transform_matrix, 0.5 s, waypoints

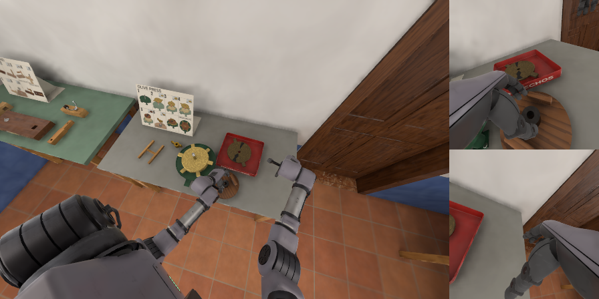R 646 11 186, 0 0 -100, 100 0 0, 96, tips 15 -12 123, 26 105 124, 5 106 125, -16 106 122, -40 102 103. L 404 215 80, 14 -31 -94, -91 -41 0, 62, tips 15 -8 124, 24 -85 125, 5 -85 126, -11 -40 66, -27 -38 59. Base. Camera 209 43 948, 36 32 -88, 66 -75 0
right matrix: 0.000 1.000 0.000 0.646 1.000 0.000 -0.001 0.011 -0.001 0.000 -1.000 0.186; gripper: 0.096; thumb: 0.015 -0.012 0.123; index: 0.026 0.105 0.124; middle: 0.005 0.106 0.125; ring: -0.016 0.106 0.122; little: -0.040 0.102 0.103
left matrix: 0.381 -0.913 0.144 0.404 -0.858 -0.407 -0.314 0.215 0.345 -0.004 -0.939 0.080; gripper: 0.062; thumb: 0.015 -0.008 0.124; index: 0.024 -0.085 0.125; middle: 0.005 -0.085 0.126; ring: -0.011 -0.040 0.066; little: -0.027 -0.038 0.059
base: 0.000 0.000 0.000

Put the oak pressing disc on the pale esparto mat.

right matrix: 0.000 1.000 0.000 0.646 1.000 0.000 0.000 0.011 0.000 0.000 -1.000 0.186
left matrix: 0.378 -0.913 0.152 0.404 -0.849 -0.408 -0.335 0.211 0.368 -0.002 -0.930 0.071; gripper: 0.060; thumb: 0.015 -0.011 0.124; index: 0.024 -0.084 0.125; middle: 0.005 -0.083 0.126; ring: -0.012 -0.041 0.066; little: -0.027 -0.038 0.058
